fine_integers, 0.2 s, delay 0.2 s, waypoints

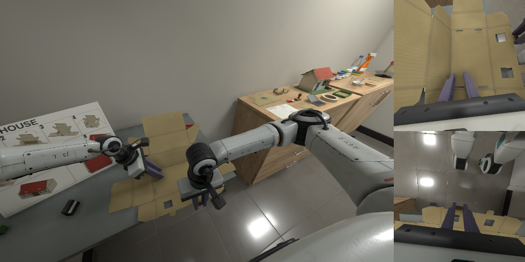R 330 -112 29, -1 -1 -100, 2 100 -1, 21. L 519 7 19, 5 -44 -90, -99 -11 0, 26. Base. Camera 147 -30 540, 72 -28 -64, -36 -93 0
32961,-11187,2900,-258,-31343,80,2136,51864,728,1875,20800,-18625,4838,2649,0,0,0

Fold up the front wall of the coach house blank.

35947,-11161,6927,-421,-31456,22,1526,51800,741,796,20837,-18615,4790,2632,37,-2,0
